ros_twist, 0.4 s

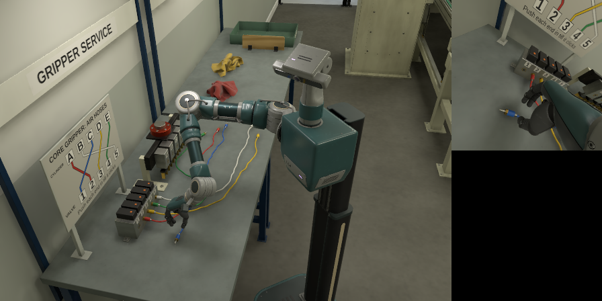R 491 -168 67, 7 5 -100, 67 -74 2, 28, tips 15 25 124, 24 69 125, 6 69 125, -10 40 66, -21 39 59. Base. Camera 722 897 1164, -31 -75 -58, -91 41 -4

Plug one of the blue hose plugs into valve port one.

twist: {linear: {x: 0.018, y: 0.014, z: -0.105}, angular: {x: -0.01, y: 0.00, z: 0.01}}
gripper: {position: 0.029}
thumb: {thumb_x: 0.000, thumb_y: 0.000, thumb_z: 0.000}
index: {index_x: 0.000, index_y: 0.000, index_z: 0.000}
middle: {middle_x: 0.000, middle_y: 0.000, middle_z: 0.000}
ring: {ring_x: 0.000, ring_y: 0.000, ring_z: 0.000}
little: {little_x: 0.000, little_y: 0.000, little_z: 0.000}
cmd_vel: {linear: {x: 0.000, y: 0.000}, angular: {z: 0.000}}
